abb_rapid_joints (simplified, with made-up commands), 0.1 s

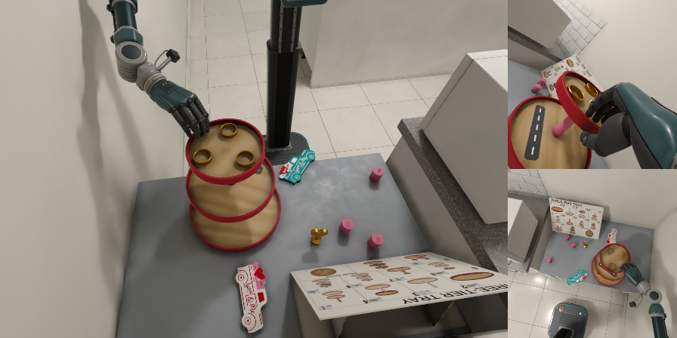R joints 109 87 -127 95 163 -35 -92, 527 -354 1082, 39 30 -87, 58 66 48, 23, tips 15 27 124, 21 66 125, 4 65 125, -12 67 122, -27 64 110. Torso joints 803. Base. Camera 1023 -267 1579, -58 5 -81, 13 99 -3
MoveAbsJ [109.4,87.2,-127.0,94.6,162.5,-34.6,-92.1], v10, fine, tool0;
g_MoveTo 23.1;
Set_thumb [14.9,27.1,124.3];
Set_index [21.5,65.8,125.1];
Set_middle [4.4,64.6,125.4];
Set_ring [-12.2,67.1,121.7];
Set_little [-26.7,64.5,109.5];
Set_torso [803.1];
Set_base [0.0,0.0,0.0];

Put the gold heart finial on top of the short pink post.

MoveAbsJ [111.5,89.2,-125.1,95.8,156.6,-36.4,-85.8], v100, fine, tool0;
g_MoveTo 22.4;
Set_thumb [14.7,28.2,124.5];
Set_index [21.4,66.7,125.1];
Set_middle [4.7,65.0,125.5];
Set_ring [-12.2,65.9,121.3];
Set_little [-27.2,67.5,109.5];
Set_base [0.3,0.0,0.0];
